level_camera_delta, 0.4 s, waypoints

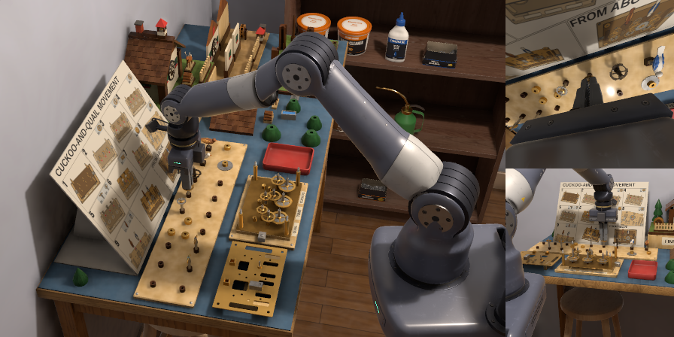R -149 1105 1227, 1 100 0, 21 0 98, 5. Camera 1160, 0 65 76, 100 0 0

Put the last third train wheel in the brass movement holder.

R502446501500500500495
